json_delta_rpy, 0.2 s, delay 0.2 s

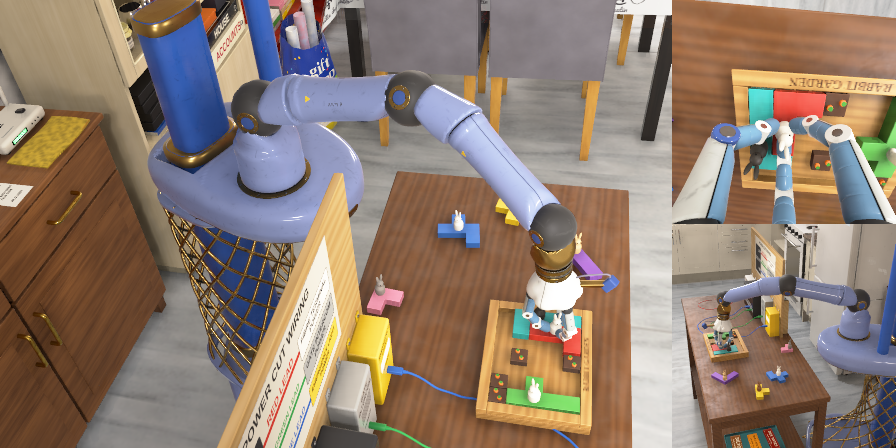R 702 35 53, 8 7 -99, -3 -100 -8, 13, tips 0 -14 144, 13 8 145, -13 8 145. Base. Camera 1017 -794 1122, -52 52 -68, 77 63 -11

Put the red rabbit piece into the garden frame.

{"arm": {"position": {"x": 0.3, "y": 0.2, "z": 0.7}, "grip": 0.00, "thumb": {"thumb_x": 0.0, "thumb_y": -18.4, "thumb_z": 13.4}, "index": {"index_x": 23.7, "index_y": 13.7, "index_z": 22.9}, "middle": {"middle_x": -24.3, "middle_y": 13.7, "middle_z": 23.4}}}
